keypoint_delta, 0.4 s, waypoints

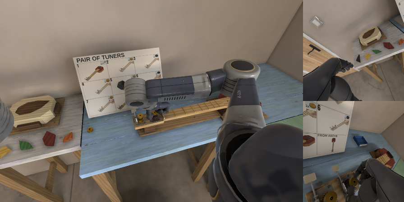R 16 471 413, -1 100 1, 64 0 76, 11, tips 18 29 106, 17 66 108, 7 43 74, -10 40 66, -21 39 60. L -537 303 43, 0 100 0, 53 0 -85, 96, tips 15 12 123, 21 -106 124, 4 -106 125, -13 -107 122, -28 -104 102. Base. Camera 1372, 0 69 73, 100 0 0

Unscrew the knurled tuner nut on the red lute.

R501501501506499499493500498t500502499i501495498m500500498r500500498l500500498 L500501499501501501501500501 B500500500
